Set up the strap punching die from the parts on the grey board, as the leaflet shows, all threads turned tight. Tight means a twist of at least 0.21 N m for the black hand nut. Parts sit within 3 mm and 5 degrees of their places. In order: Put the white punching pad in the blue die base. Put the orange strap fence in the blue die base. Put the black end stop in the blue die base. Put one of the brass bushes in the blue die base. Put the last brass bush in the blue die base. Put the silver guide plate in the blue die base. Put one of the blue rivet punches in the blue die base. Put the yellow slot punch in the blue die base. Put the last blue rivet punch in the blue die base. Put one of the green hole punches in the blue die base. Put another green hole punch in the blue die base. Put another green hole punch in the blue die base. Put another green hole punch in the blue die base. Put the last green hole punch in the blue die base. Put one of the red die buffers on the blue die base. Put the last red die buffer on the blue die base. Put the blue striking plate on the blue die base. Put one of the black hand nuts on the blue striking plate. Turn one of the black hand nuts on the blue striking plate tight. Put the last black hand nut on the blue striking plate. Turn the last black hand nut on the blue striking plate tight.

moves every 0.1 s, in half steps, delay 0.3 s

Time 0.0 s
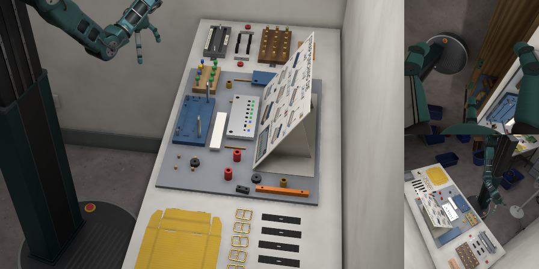C542 R437802708500600500592500461148t500416653i573542653m427542653e416759649

hold
R504498489503504498500t500506500i495497500m505497500
R511496474505512494500t500512500i490494500m510494500
R515494461508518491500t500511500i490494500m510494500
R519492455510520490500t500509500i491495500m509495500
R521494449511522489500t500506500i491495500m509495500
R523494445513526490500t500505500i491495500m509495500
R526492442513526490500t500505500i491495500m509495500
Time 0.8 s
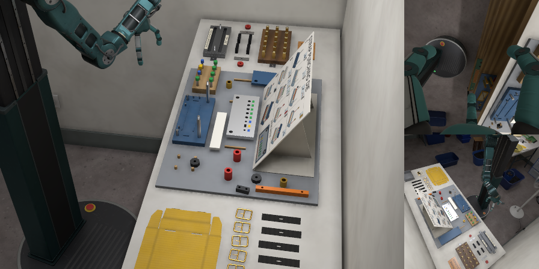C542 R440801702505600505588498452128t500427653i563536653m437536653e414763643

R527492444513526490500t500507500i491495500m509495500
R529494442514526492500t500508500i491495500m509495500
R529494442512524493500t500508500i490494500m510494500
R530494444511524494500t500508500i490494500m510494500
R531494446510522497500t500508500i490494500m510494500
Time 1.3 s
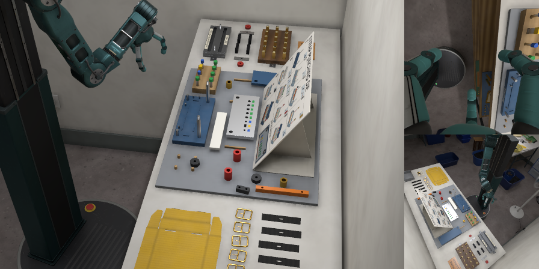C542 R447799687517598514573498432102t500437653i550529653m450529653e407770628

R533494447510522500500t500508500i490494500m510494500
R534494446507522500500t500508500i490494500m510494500
R535494448506522501500t500511500i495497500m505497500
R535496448505520504500t500512500i496498500m504498500
R537496449504520505500t500512500
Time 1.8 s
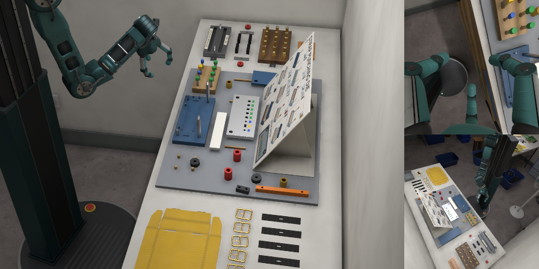C542 R456797672523595520557504418071t500450653i535520653m465520653e401772618

R541496451502520506500t500506498i490494497m510494497
R541496451502518506500t500503500i499500500m501500500
R541496451500518507500t500501500
R542496453499518508500i504502501m496502501
R543496454496518511500t500501500
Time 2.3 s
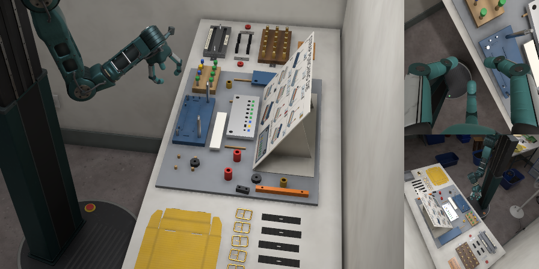C542 R466796658523595520539510409048t500465652i526515652m474515652e402772615

R543496454493516510500
R546496455493516510500
R546496455496516511500
R546496455496516511500
R543498454493516510500
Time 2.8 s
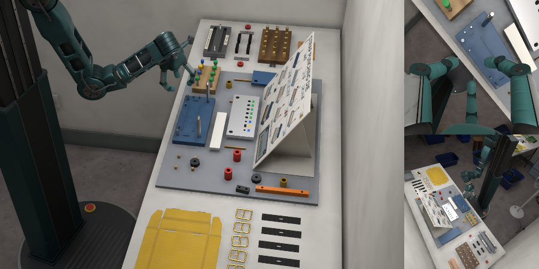C542 R478795645517597514523510403052t500466653i529517653m471517653e412770613

R543498454493516510500
R544496456493516510500
R544496456492516509500
R541498461492514509500
R533498467493512508500
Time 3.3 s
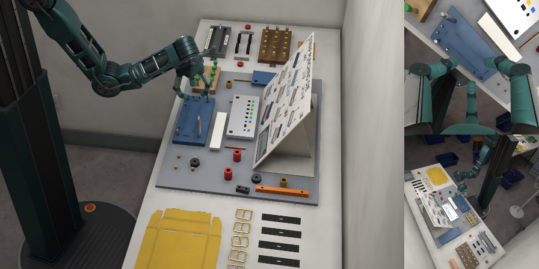C542 R490795632508599508507507400052t500466653i529517653m471517653e425766611

R525496473494510505500
R523496477495508504500
R516500485497506502500
hold
R500500500
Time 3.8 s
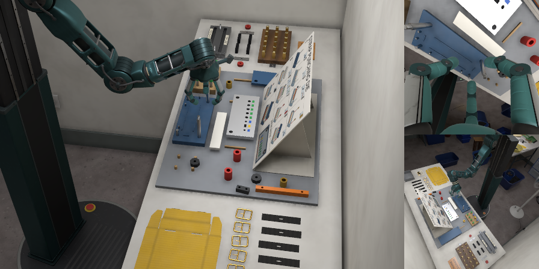C542 R499794622501600501495501400052t500466653i529517653m471517653e435760608

hold
hold
hold
R529500498500490500500
R560500497500482500500
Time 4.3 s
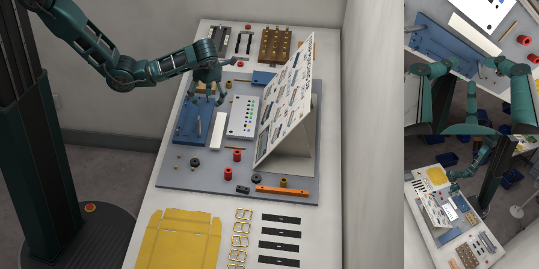C542 R500794621500600500493500400052t500466653i529517653m471517653e437758607

R574504494500476500500
R568510490500472500500
R534522489502470499500
R495536486502470499500
R461552485499472498500
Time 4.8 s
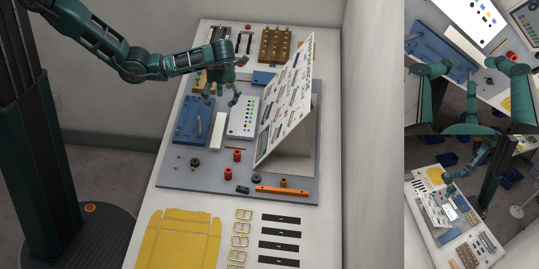C542 R513795620500600500508500400052t500466653i529517653m471517653e447750607

R445560484499474498500
R459558489500482500500
R481548495500492500500
R493528498
hold
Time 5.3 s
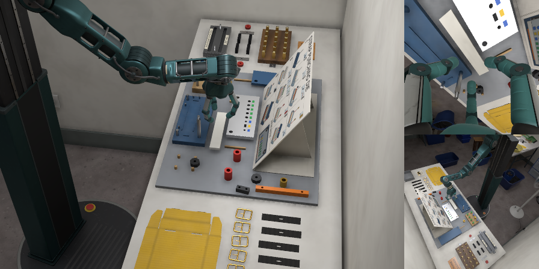C542 R507807616500600500533500406052t500466653i529517653m471517653e448749605

hold
hold
hold
hold
R500516500
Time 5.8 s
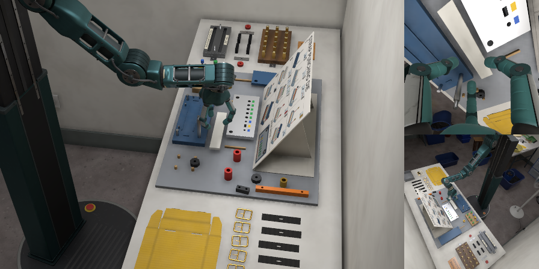C542 R506812616500600500535500406052t500466653i529517653m471517653e446751605

R498532501
R497544500
R497548500501498502500
R499538498
R500524500500500500500
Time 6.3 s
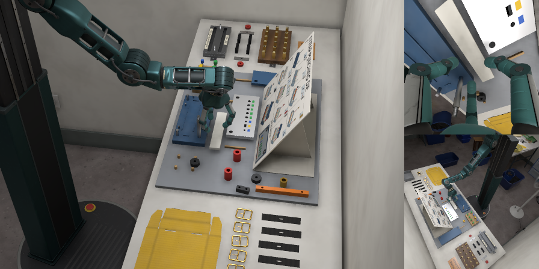C542 R506817616500600500535500406052t500466653i529517653m471517653e446751605

R503514500
R504508499
R506504498
R509502498
R509500498i502501501
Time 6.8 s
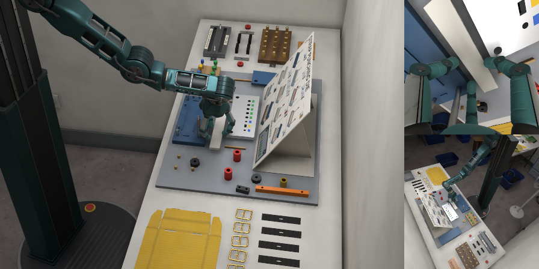C542 R506824616500600500536500407051t500466652i528516652m471517653e449748605

R507502500
Ri503502501
hold
R494502502
R490502503
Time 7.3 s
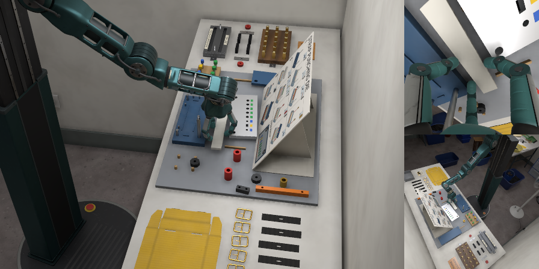C542 R508825615500600500535500406050t500466652i528516652m471517653e452745604

R491506502i503502500
R497506500i500500499
R500504500
Ri499499500
hold
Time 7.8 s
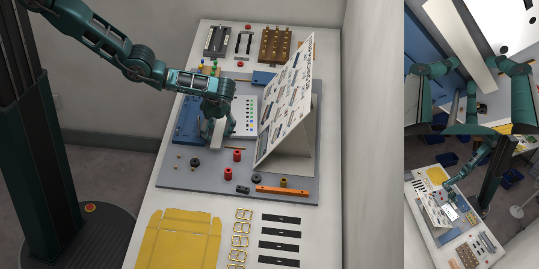C542 R506826616500600500536500407053t500466652i531518653m471517653e450747605

Rt500503500i498499500m502499500
R500500500t500505500i496498500m504498500
Ri496498500
Rt500501500i499499500m501499500
Rt500506497i491495496m509495496
Rt500513495i483490493m517490493
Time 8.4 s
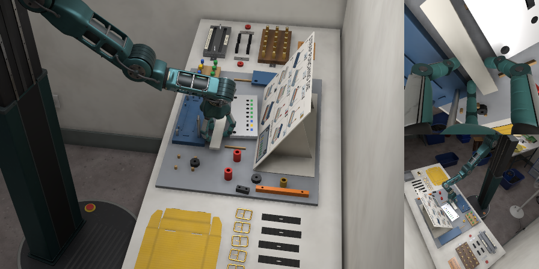C542 R506826616500600500535500407047t500469652i529517652m472516653e451746605

Rt500514495i481489492m518490492
hold
Rt500507497i482490493m511494495
Rt500504498i485491494m507496497
Rt500502499i487493496m504497498
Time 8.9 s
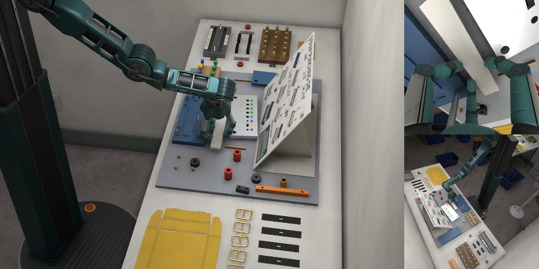C542 R506826616500600500535500407038t500476650i529517652m480512650e451746605

Rt500503499i486492495m506497498
Rt500511495i476486489m515491492
Rt500517492i469482484m522487487
Rt500517492
Rt500516493i467481482m522487487
Rt500513495i467481484m518489490
Rt500510496i469482485m516491491
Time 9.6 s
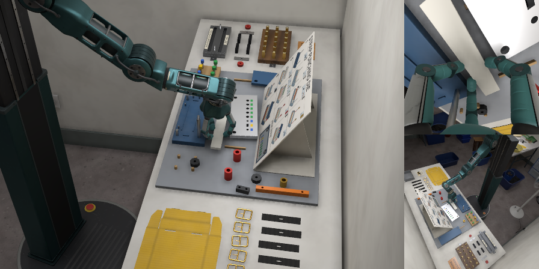C542 R506826616500600500535500407034t500479649i529517652m482511649e451746605

R502496499499500498500t500507497i471484487m513493494
R498480494500502493500t500505498i474485489m510494495
R493462490500504487500t500503498i476486490m508495496
R489450486501506484500t500502499i478487491m507496497
R491434479503514480500t500502499i479488492m505497498
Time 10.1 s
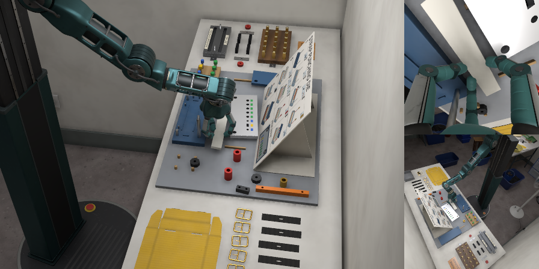C542 R506825615500600500535500407030t500482648i531518653m485509648e450747605

R493422478502522476500t500502500i480488493
R494424482503526475500t500502500m505497498
R491432492506528475500t500501500i481489493
R487436503509528476500m504498498
R480438510510526477500t500500499i483490494m503498499
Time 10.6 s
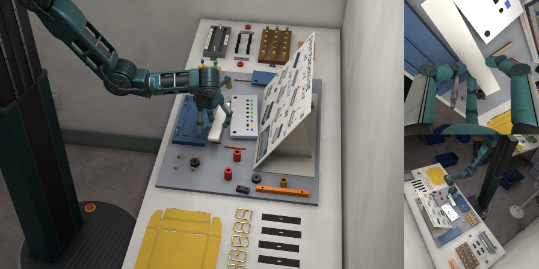C542 R505810611517599500525496403032t500481649i531518653m484509649e434760604

R475442517509522483500t500499500i484491494m502499499
R467452520507516490500m501499499
R456472528503504508500i483490494m503498499
R448498535500494520500t500502499i482489493m505497498
R449534539497484522500t500503499i481489493
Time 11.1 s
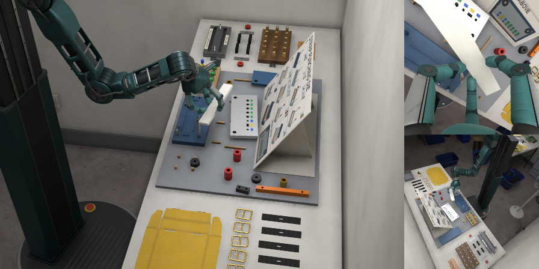C542 R501793612537593501500501400033t500480649i531518653m484509649e420767605

R450564541495476524500m506497497
R463580534494472525500
R477582525493470523500
R485580524493470523500t500502499m504497498
R492572526494474522500i482489493
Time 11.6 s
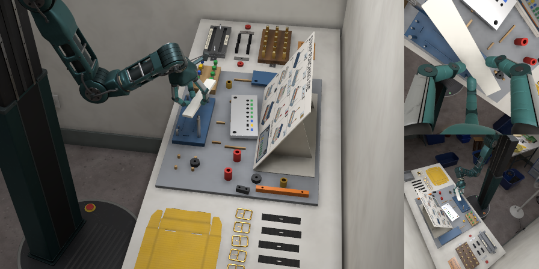C542 R487797622523597502508500400033t500480649i531518653m483510649e416769608

R495556529496480518500
R498534530499486511500
R498516517501492504500
hold
hold
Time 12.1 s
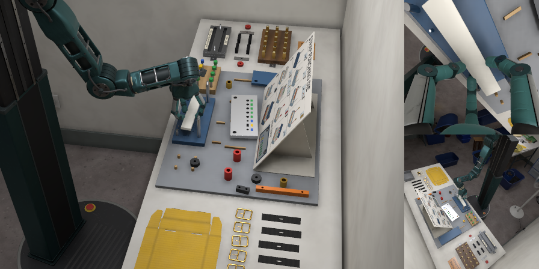C542 R482817629502600499532499405033t500480649i531518653m484509649e421767611

hold
R500504500500502497500
R498510501501502494500
R498514501501502494500
R499512498501502494500
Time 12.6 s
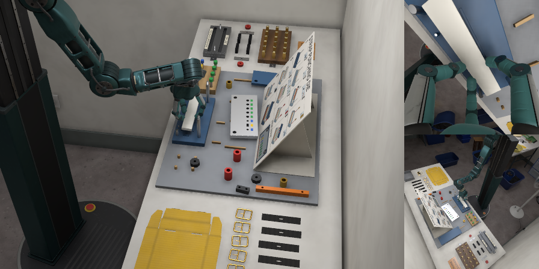C542 R482819631500600500536500407033t500480649i531518653m484509649e422767612

R499508498
hold
Rt500497501i486492495m499500500
Rt500489502i495497498m491505502
Rt500483503i501501499m485509503
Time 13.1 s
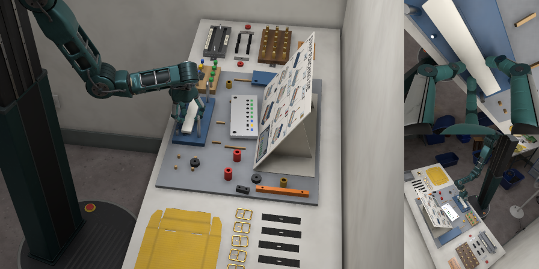C542 R482822631504600500534499406033t500480649i531518653m484509649e419768612

Rt500485502i502501499m485509503
Rt500490501i503502499m487507502
Rt500497500i502501500m494504501
hold
Rt500501500
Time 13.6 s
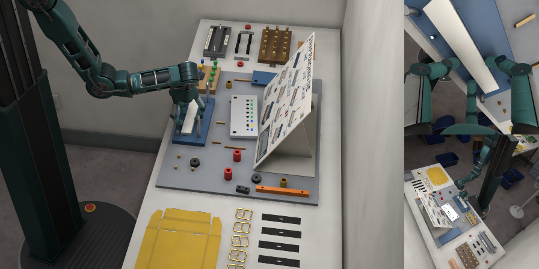C542 R482822631504600500534499406053t500465652i531518652m472516652e419768612

hold
hold
R502472496501504502500t500505500i495497500m504498500
R509442488501510502500t500510500i491495500m509495500
R522430470500528500500t500511500i490494500m510494500
R536432452501546502500t500503499i495497499m504497499
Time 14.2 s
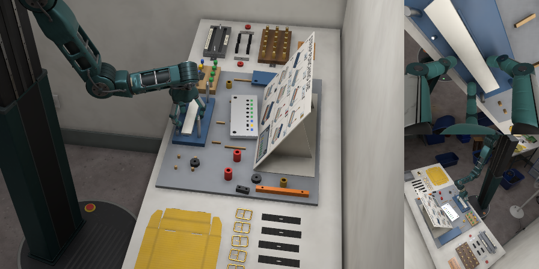C542 R482821631504600500534499406059t500462652i533519652m468519652e419768612

R546440442502554503500t500511496i486492494m514492494
R548448438502558503500t500502500i498499500m502499500
R548454438501560502500t500507498i491495497m509495497
R548454438500560500500t500496502i504502503m496502503
R548454438500560500500t500502500i496498499m503498499
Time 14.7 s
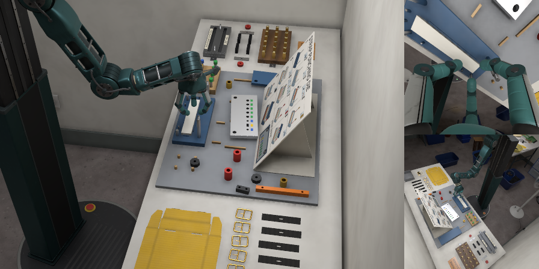C542 R490804620502600501498501400029t500476650i519511650m481511650e425765608

R548454438501560502500t500497502i505503502m495503502
R548454438500560503500m497502502
R548456438498560501500
R546474442498556501500i502501501
R539496450500550500500
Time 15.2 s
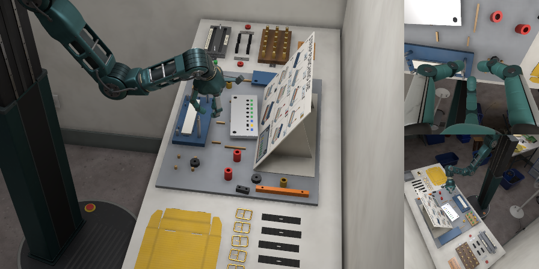C542 R504791603501600501444501417028t500476652i519511651m481511651e433760601

R524520469500532500500
R509534486498514501500
R502526496
R500510500499500498500
hold
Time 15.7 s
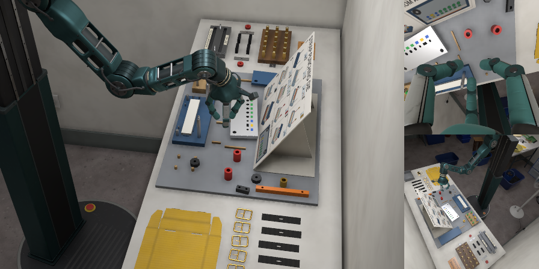C542 R513789590499600501414500448034t500475652i522513652m478513653e439755597

hold
B501500500
B510500500
B525500500
B538500500
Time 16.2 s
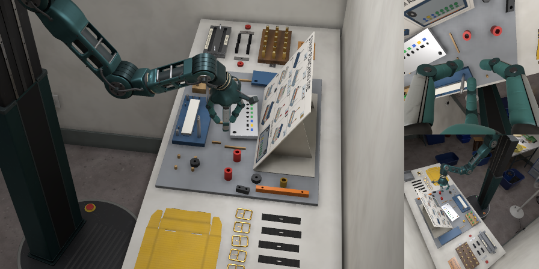C542 R514792590500600500414500449034t500475652i522513652m478513653e438756597

B545500500
B543500500
B533500500
B516500500
hold
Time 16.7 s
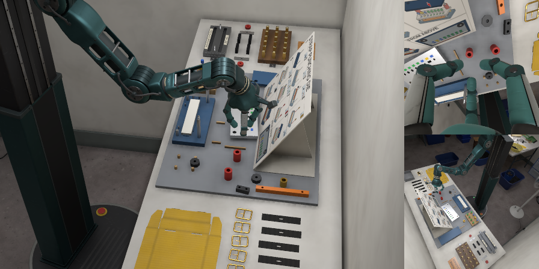C542 R530792583500600500414500449034t500475652i522513652m478513653e452756591

hold
hold
hold
hold
hold
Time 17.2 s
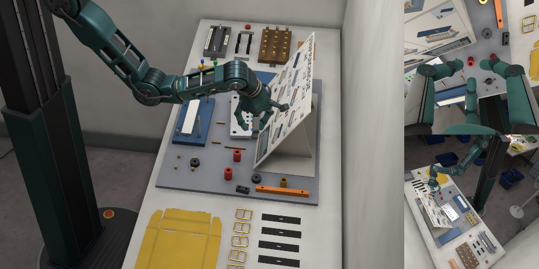C542 R534791581500600500414500449034t500475652i522513652m478513653e460756588

hold
hold
hold
hold
hold
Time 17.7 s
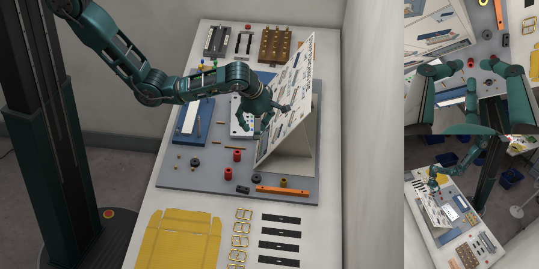C542 R535792581499600500414500449034t500475652i522513652m478513653e460756588

hold
R500498500e504508499
Re506516498
Re509518498
Re509518498
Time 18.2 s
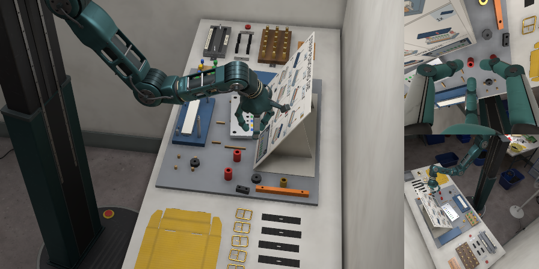C542 R535792581500600500414500449034t500475652i522513652m478513653e460756588

Re510520497
Re510522497
Re513524497
Re515526496
Re516526495
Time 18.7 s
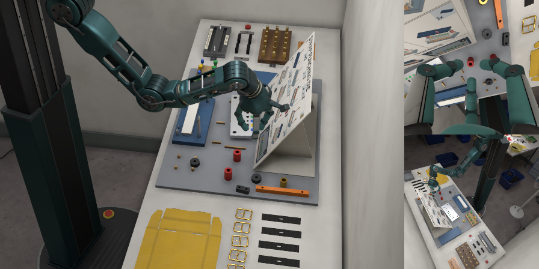C542 R535791581500600500414500449034t500475652i522513652m478513653e462761587

Re516526495
Re516524495
Re516524495
Re516522495
Re516522495
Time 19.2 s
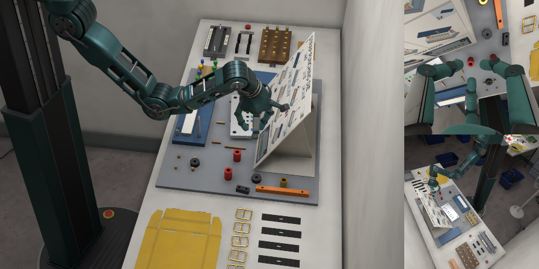C542 R535791581500600500414500449034t500475652i522513652m478513653e466768586

Re516522495
Re518522497
Re519520495
Re519520495
R500500500e516518495
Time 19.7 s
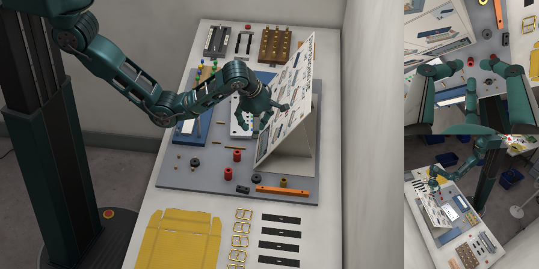C542 R535791581500600500414500449034t500475652i522513652m478513653e470775585

Re513514497
Re510510497
Re509508498
R500502500
Re504506499
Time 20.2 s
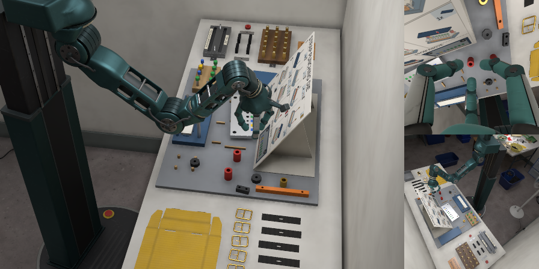C542 R535791581500600500414500449034t500475652i522513652m478513653e474780584

hold
hold
hold
hold
R506502475500504500500
